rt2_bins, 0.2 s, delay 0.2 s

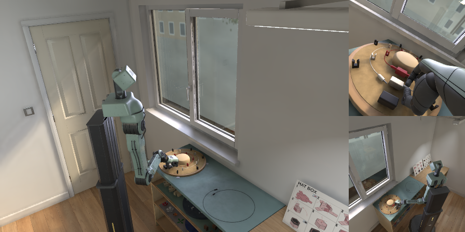R 245 493 28, 1 19 -98, 82 56 12, 0, tips 21 45 129, 25 65 132, 8 54 76, -13 52 67. Base. Camera 434 -1442 1381, -7 91 -41, 100 4 -6

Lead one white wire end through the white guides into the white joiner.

0 127 128 128 128 128 128 254 128 127 128 128 129 128 128 128 128 128 128 128 128 128 128
